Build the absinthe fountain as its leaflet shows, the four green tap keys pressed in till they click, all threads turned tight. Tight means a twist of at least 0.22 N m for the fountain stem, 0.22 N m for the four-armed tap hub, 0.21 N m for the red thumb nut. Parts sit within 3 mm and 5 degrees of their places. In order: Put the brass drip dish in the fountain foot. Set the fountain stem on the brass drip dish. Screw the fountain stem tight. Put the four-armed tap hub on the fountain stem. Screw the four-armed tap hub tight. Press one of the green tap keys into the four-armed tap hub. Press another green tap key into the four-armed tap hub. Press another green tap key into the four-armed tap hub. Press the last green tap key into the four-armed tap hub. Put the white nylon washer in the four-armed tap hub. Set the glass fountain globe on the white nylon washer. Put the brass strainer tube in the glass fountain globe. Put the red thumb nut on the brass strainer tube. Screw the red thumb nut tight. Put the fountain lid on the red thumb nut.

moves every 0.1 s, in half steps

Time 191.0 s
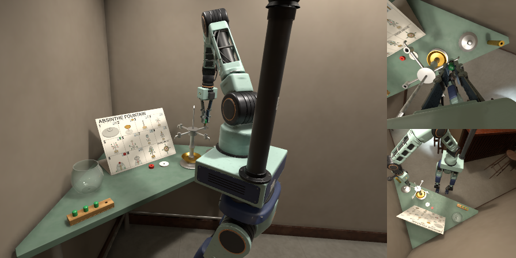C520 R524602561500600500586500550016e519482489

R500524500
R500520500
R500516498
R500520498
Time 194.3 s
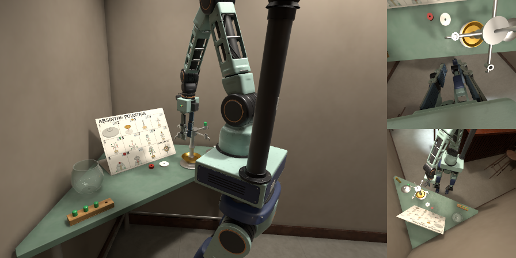C520 R496606509501600500560500580034e516466460

R428530430500468502500
R426528428498466502500
R424528431498466500500
R422530429498468500500
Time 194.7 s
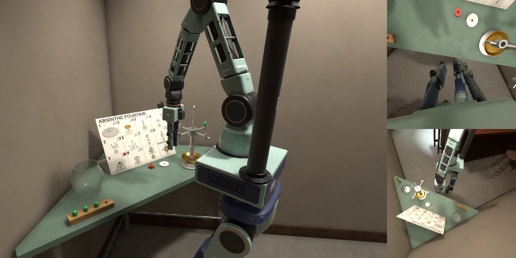C520 R480612494501600500537500593034e508468457

R422530431500468502500
R425528432500468502500
R423528433498468502500
R423528435498470500500
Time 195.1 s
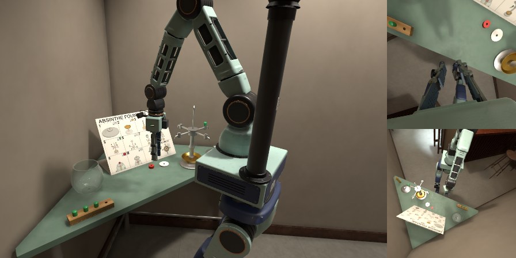C520 R463619479501600500514500599034e498472454

R421528435498472500500
R421528435500474502500
R419528436500474502500
R419528438500476502500
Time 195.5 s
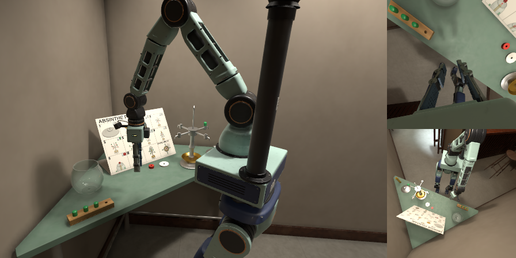C520 R445625466501600500493500600034e486479449

R419528438498478502500
R419528438498480502500
R418528440500482502500e451544464
R416528440500482502500e452548462
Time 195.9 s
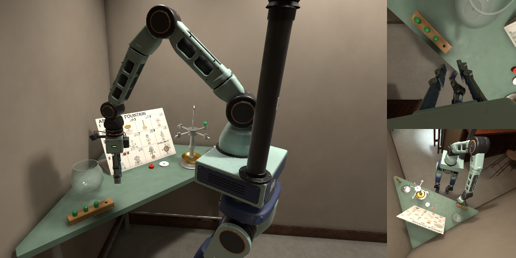C520 R430631454501600500480500598034e475488443

R418528440500484500500
R430530450500486502500
R446532461498490502500
R467528478498494502500
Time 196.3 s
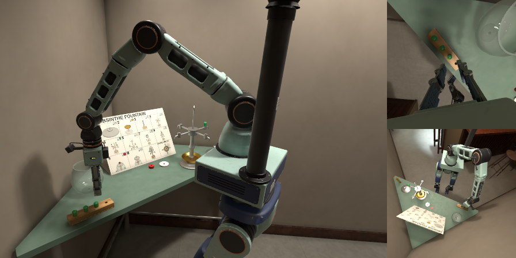C520 R412638442501600500468500595034e466499437

R486518492
R498510498
hold
hold
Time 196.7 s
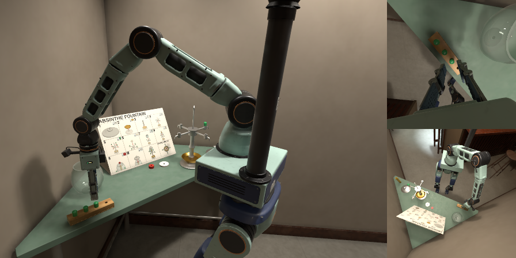C520 R410641441500600500467500594034e464502437

hold
R502520502
R502540502
R502544502
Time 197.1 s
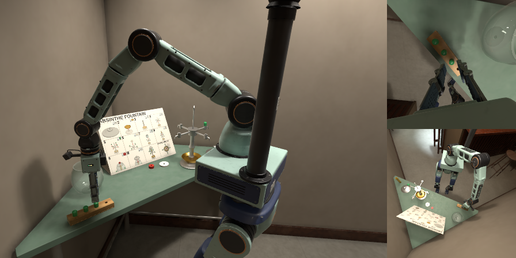C520 R411645441500600500467500594034e463505437

R500536500
R500532500
R500530500
R500520500
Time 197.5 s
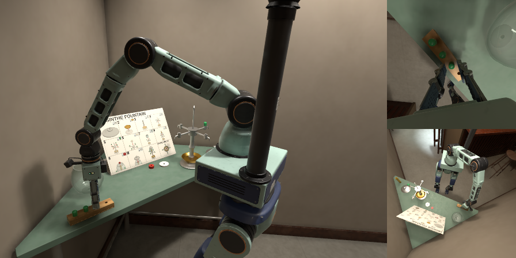C520 R411653441500600500467501594034e460510438

hold
hold
R502498500500500500465
hold
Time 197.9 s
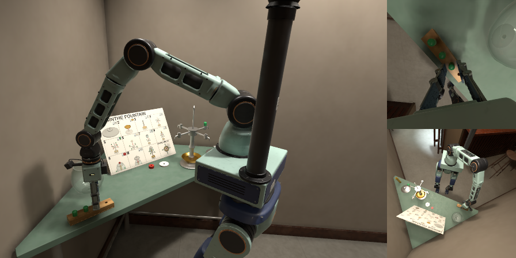C520 R411653441500600500467500594032e460511438

R500500500
hold
hold
hold
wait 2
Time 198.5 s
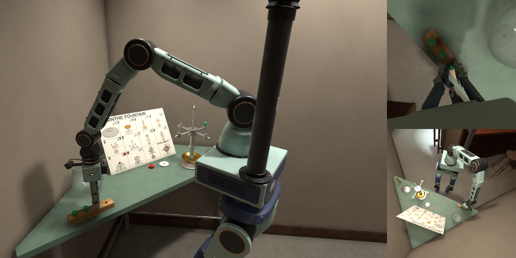C520 R411653441500600500467500594016e460510438

R500474500
R503446506
R517434527500506500500
R532440553500514500500
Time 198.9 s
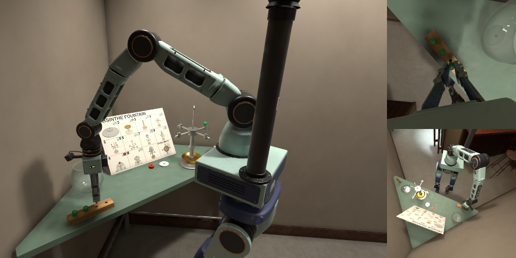C520 R412644443499600500468500595016e464503439

R544452571500520498500
R549462580500522498500
R552468586500524498500
R554468586500524500500
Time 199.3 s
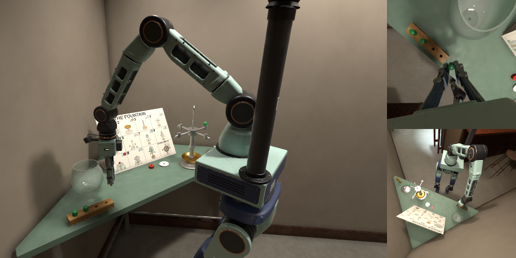C520 R423635460500600500484500599016e472493447

R554466586500524500500
R552468586500522498500
R555468588500522498500
R552468584500524498500
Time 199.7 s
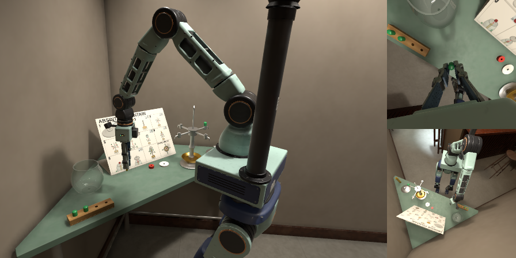C520 R435628478499600499502501600016e481486457

R552466584502524500500
R552468584502522498500e533480522
R554468586500522498500e531484525
R552466586500522500500
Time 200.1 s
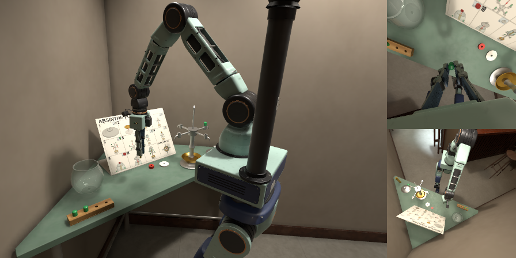C520 R446620496500600500519500598016e489481463

R555466588500522500500
R552468586500522500500
R552468586502522500500
R552468586502522498500
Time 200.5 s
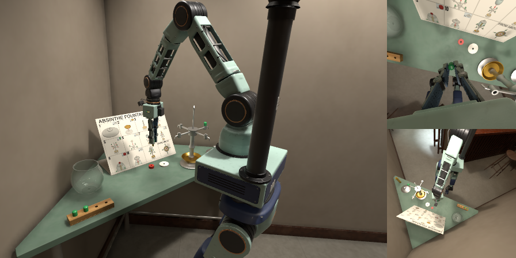C520 R458613515499600500535500594016e497479469

R554466586500522498500
R555466588500522500500
R554468586500520500500
R554466586502522500500
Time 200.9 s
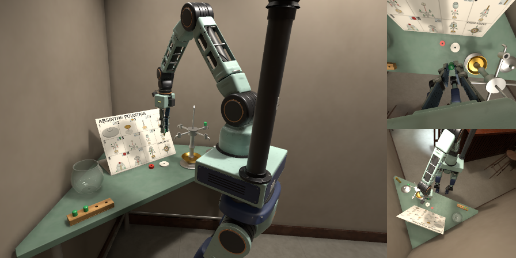C520 R470606534500600499550501587016e502479475

R552468584502522500500
R552468586500522500500
R552468584500520500500
R552470582502520500500
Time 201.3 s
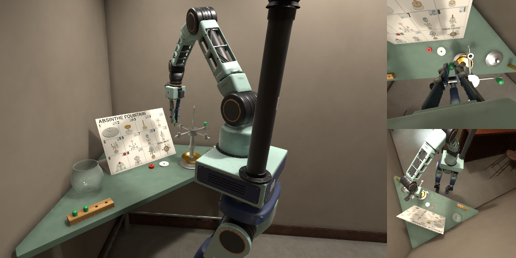C520 R482599552500600499563501577016e507482482

R542484565502516500500
R529498548500512500500
R515506526
R504508509502502500500
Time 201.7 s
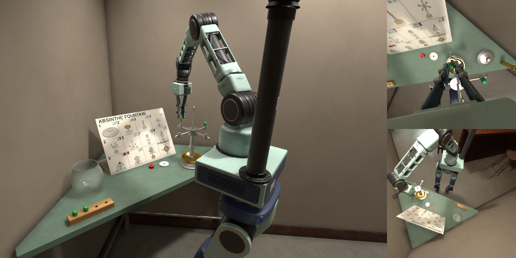C520 R489597563500600499570501571016e509485488

R500506500
hold
hold
hold
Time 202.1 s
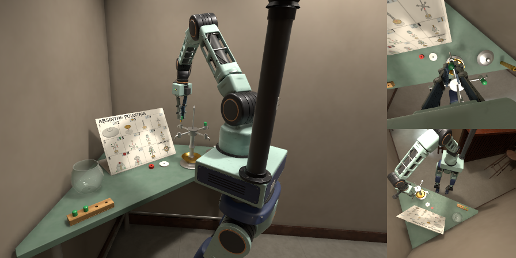C520 R489598563500600500570500571016e508486488

R500510500
R502518500
R502524498
R502522500
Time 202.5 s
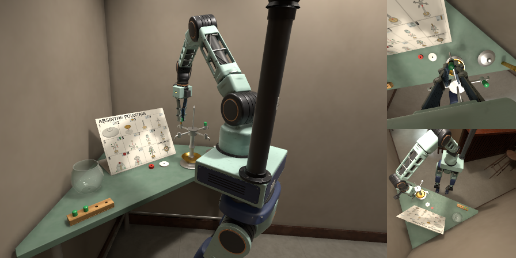C520 R489602563500600500570500571016e508487489

R500522500
R500524500
R500520500
R500516500
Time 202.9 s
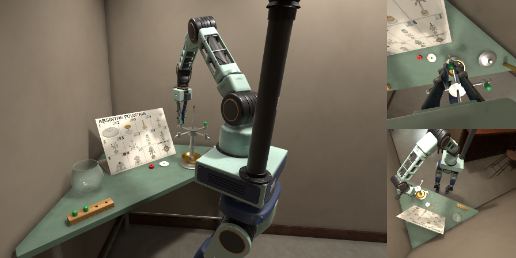C520 R489605563500600500570500571016e508488491

R500524500
R500528500
R498528500
R500526498
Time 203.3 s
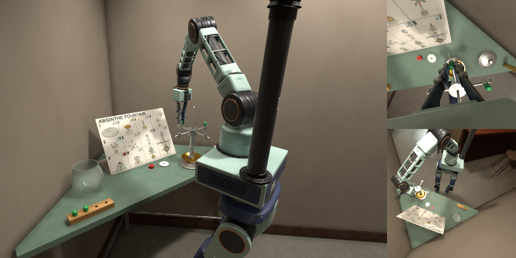C520 R489605563500600501570500571016e507488491

R500518498
R500508498
R500502500
R500496500
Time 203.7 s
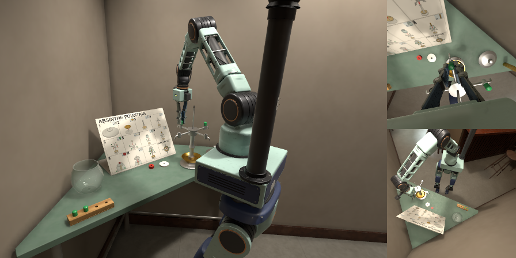C520 R489605563500600500571500571016e508488491

hold
hold
R498496500500500500518
hold
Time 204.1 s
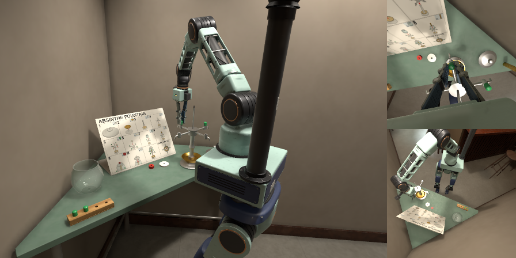C520 R489605563500600500571500571023e508488491

hold
hold
hold
hold
R500490500e495498495
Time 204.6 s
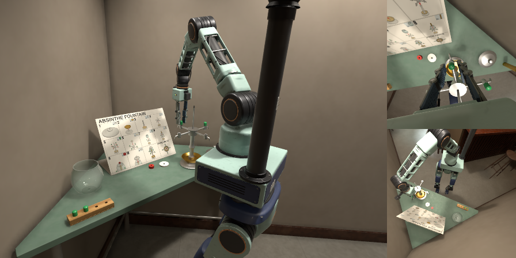C520 R489605563500600500571500571034e508488490

R500470500
R489460482500496500500
R471460452500490500500
R452476427500484500500
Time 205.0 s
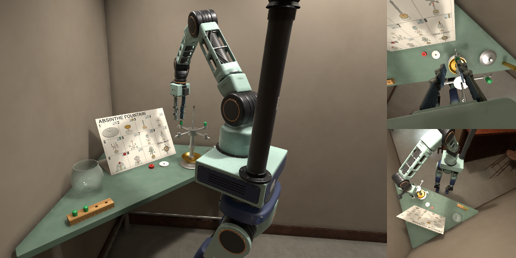C520 R485597556500600501567500574034e507483485

R444502415500480500500
R441524409498478498500
R441530409498478498500
R441532409498476500500
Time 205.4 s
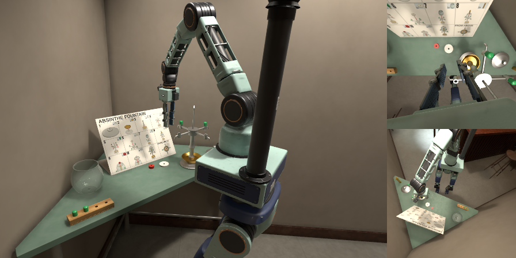C520 R472601537500600500554500584034e504478475

R443530411500476500500
R443530411500476500500
R441532411498476500500
R441532411498476500500
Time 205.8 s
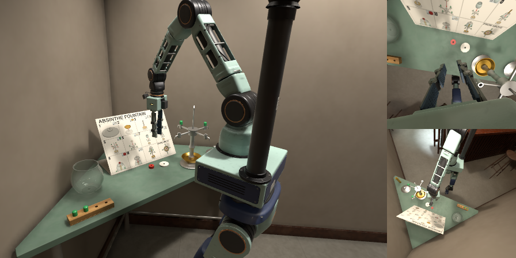C520 R459608518500600500537500593034e499477469

R439532410500476500500
R441530411500476500500
R440532407498476500500
R441532411500476500500
